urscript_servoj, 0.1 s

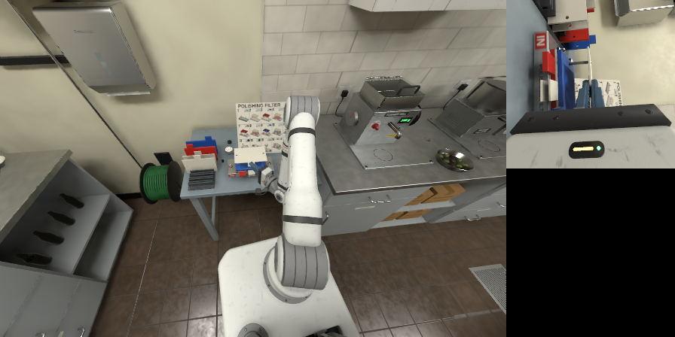R joints 18 60 135 -47 -101 79, 547 7 966, 89 46 0, 0 0 100, 3. Torso joints 594. Base. Camera -2 132 1620, 62 -15 -77, -23 -97 0
servoj([0.3205, 1.0416, 2.3622, -0.8178, -1.7562, 1.3788])
rq_move(248)
set_torso([0.594])
set_base([0.000, 0.000, 0.0000])

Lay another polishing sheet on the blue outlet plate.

servoj([0.3204, 1.0670, 2.3465, -0.8177, -1.7560, 1.3780])
rq_move(255)
